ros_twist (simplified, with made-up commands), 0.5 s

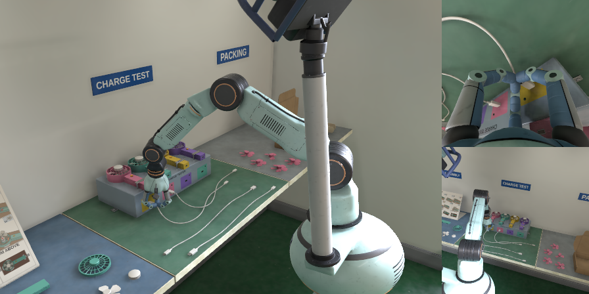R 569 159 38, 14 -8 -99, 96 25 12, 0, tips 0 -6 132, 8 4 133, -5 3 133. Base. Camera -369 1011 796, 55 -74 -38, -80 -59 -1

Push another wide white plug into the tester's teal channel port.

twist: {linear: {x: 0.001, y: 0.000, z: 0.001}, angular: {x: 0.00, y: 0.00, z: 0.00}}
gripper: {position: 0.019}
thumb: {thumb_x: 0.000, thumb_y: -0.026, thumb_z: 0.009}
index: {index_x: 0.026, index_y: 0.016, index_z: 0.015}
middle: {middle_x: -0.027, middle_y: 0.016, middle_z: 0.014}
cmd_vel: {linear: {x: 0.000, y: 0.000}, angular: {z: 0.000}}
